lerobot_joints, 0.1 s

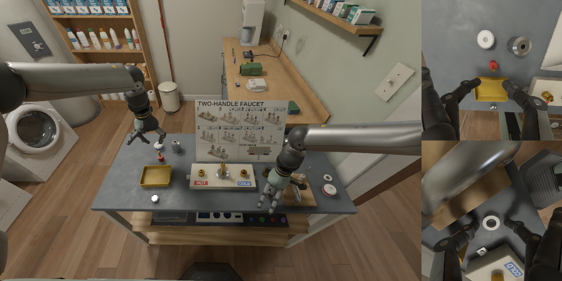R joints 94 45 -124 107 -59 -4 -1, 464 -257 18, -2 1 -100, -87 50 3, 43, tips 0 -32 145, 23 103 129, 0 30 147, -23 102 129. L joints 106 30 -126 77 -65 19 -133, 626 265 141, 1 0 -100, 0 -100 0, 38, tips 0 29 145, 23 -103 129, 0 -28 147, -23 -103 129. Torso joints 763. Base. Head 1 47. Camera 135 1 689, 67 1 -74, 2 -100 0
{"right_j1.pos": 94.0, "right_j2.pos": 44.7, "right_j3.pos": -124.5, "right_j4.pos": 106.5, "right_j5.pos": -58.7, "right_j6.pos": -4.5, "right_j7.pos": -1.0, "right_grip.pos": 34, "right_thumb_x.pos": 0.0, "right_thumb_y.pos": -31.5, "right_thumb_z.pos": 144.5, "right_index_x.pos": 23.0, "right_index_y.pos": 102.7, "right_index_z.pos": 129.2, "right_middle_x.pos": 0.0, "right_middle_y.pos": 29.6, "right_middle_z.pos": 146.9, "right_ring_x.pos": -23.0, "right_ring_y.pos": 102.3, "right_ring_z.pos": 129.3, "left_j1.pos": 106.3, "left_j2.pos": 30.3, "left_j3.pos": -126.0, "left_j4.pos": 77.4, "left_j5.pos": -65.1, "left_j6.pos": 19.1, "left_j7.pos": -132.8, "left_grip.pos": 31, "left_thumb_x.pos": 0.0, "left_thumb_y.pos": 28.6, "left_thumb_z.pos": 144.8, "left_index_x.pos": 23.0, "left_index_y.pos": -102.8, "left_index_z.pos": 128.9, "left_middle_x.pos": 0.0, "left_middle_y.pos": -27.6, "left_middle_z.pos": 147.0, "left_ring_x.pos": -23.0, "left_ring_y.pos": -102.8, "left_ring_z.pos": 128.9, "t1.pos": 763.3, "forward.pos": 0.0, "left.pos": 0.0, "turn_left.pos": 0.0, "pan.pos": 1.0, "tilt.pos": 47.4}

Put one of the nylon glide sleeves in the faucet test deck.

{"right_j1.pos": 93.7, "right_j2.pos": 44.6, "right_j3.pos": -124.5, "right_j4.pos": 106.5, "right_j5.pos": -58.5, "right_j6.pos": -4.7, "right_j7.pos": -0.9, "right_grip.pos": 34, "right_thumb_x.pos": 0.0, "right_thumb_y.pos": -31.6, "right_thumb_z.pos": 144.6, "right_index_x.pos": 23.0, "right_index_y.pos": 101.9, "right_index_z.pos": 129.4, "right_middle_x.pos": 0.0, "right_middle_y.pos": 29.7, "right_middle_z.pos": 146.8, "right_ring_x.pos": -23.0, "right_ring_y.pos": 102.3, "right_ring_z.pos": 129.2, "left_j1.pos": 106.3, "left_j2.pos": 30.3, "left_j3.pos": -126.1, "left_j4.pos": 77.4, "left_j5.pos": -65.0, "left_j6.pos": 19.1, "left_j7.pos": -132.9, "left_grip.pos": 30, "left_thumb_x.pos": 0.0, "left_thumb_y.pos": 28.3, "left_thumb_z.pos": 145.6, "left_index_x.pos": 23.0, "left_index_y.pos": -102.6, "left_index_z.pos": 129.7, "left_middle_x.pos": 0.0, "left_middle_y.pos": -27.7, "left_middle_z.pos": 147.0, "left_ring_x.pos": -23.0, "left_ring_y.pos": -102.6, "left_ring_z.pos": 129.7, "t1.pos": 763.4, "forward.pos": 0.1, "left.pos": 0.1, "turn_left.pos": 0.0, "pan.pos": 1.0, "tilt.pos": 47.4}
